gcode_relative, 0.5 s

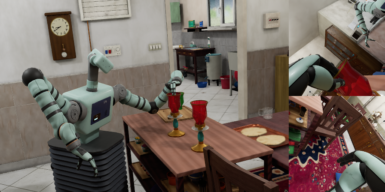R 353 -436 84, -9 1 -100, 100 1 -9, 81, tips 13 -10 103, 18 89 104, 3 90 105. L 462 324 250, 22 -59 -78, -19 75 -63, 0, tips 13 -35 104, 18 -47 105, 4 -46 106. Base. Camera 1194 -1358 683, -48 85 -23, 88 47 -9

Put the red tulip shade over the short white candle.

T2 G91 G1 X-5.7 Y20.6 Z36.1 A0.0 B0.1 C-0.3 S23.9
T2 M100 (thumb) 0.0 16.3 0.3
T2 M100 (index) -0.1 -15.3 0.4
T2 M100 (middle) 0.0 -14.3 -0.4
